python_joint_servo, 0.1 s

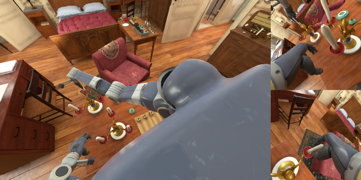R joints -14 58 -10 26 -3 -50 21, 709 -33 247, -3 1 -100, 100 4 -3, 11, tips 16 33 124, 23 58 125, 10 61 125, -10 43 56, -22 42 51. L joints 29 -32 -13 120 23 -65 -55, 301 151 204, 0 0 -100, -86 51 0, 65, tips 15 -6 124, 24 -87 126, 6 -87 125, -10 -40 66, -22 -39 60. Torso joints 803. Base. Head -45 57. Camera 81 -49 870, 38 -38 -84, -71 -71 0
right.servo_j([-0.249, 1.018, -0.167, 0.455, -0.050, -0.878, 0.362])
right.gripper.move(0.011)
right.move_thumb(0.016, 0.033, 0.124)
right.move_index(0.023, 0.058, 0.125)
right.move_middle(0.010, 0.061, 0.125)
right.move_ring(-0.010, 0.043, 0.056)
right.move_little(-0.022, 0.042, 0.051)
left.servo_j([0.506, -0.561, -0.228, 2.090, 0.403, -1.132, -0.967])
left.gripper.move(0.065)
left.move_thumb(0.015, -0.006, 0.124)
left.move_index(0.024, -0.087, 0.126)
left.move_middle(0.006, -0.087, 0.125)
left.move_ring(-0.010, -0.040, 0.066)
left.move_little(-0.022, -0.039, 0.060)
torso.move(0.803)
base.move(0.000, 0.000, 0.000)
head.move(-0.785, 1.001)

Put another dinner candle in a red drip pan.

right.servo_j([-0.250, 1.017, -0.167, 0.435, -0.048, -0.867, 0.361])
right.gripper.move(0.000)
right.move_thumb(0.020, 0.068, 0.107)
right.move_index(0.020, 0.041, 0.117)
right.move_middle(0.006, 0.043, 0.116)
right.move_ring(-0.010, 0.043, 0.055)
right.move_little(-0.022, 0.041, 0.051)
left.servo_j([0.507, -0.557, -0.230, 2.090, 0.401, -1.134, -0.964])
left.gripper.move(0.066)
left.move_ring(-0.010, -0.040, 0.065)
left.move_little(-0.021, -0.039, 0.060)
